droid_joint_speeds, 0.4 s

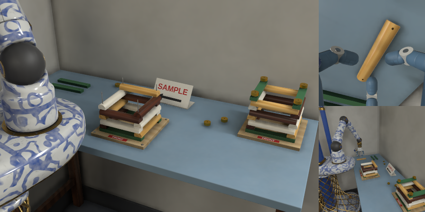R joints -75 36 -22 118 25 31 -61, 276 336 860, -1 -1 -100, -11 99 -1, 43, tips 0 -30 133, 26 14 133, -25 15 132. Torso joints 563. Base. Camera -430 -826 1463, 70 55 -46, 61 -79 0

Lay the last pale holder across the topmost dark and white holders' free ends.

[0.01, 0.17, 0.11, -0.09, 0.01, -0.11, -0.05, 0.70, 0.000, 0.000, 0.000, 0.000, 0.000, 0.000, 0.000, 0.000, 0.000, 0.000, 0.000, 0.000, 0.000]
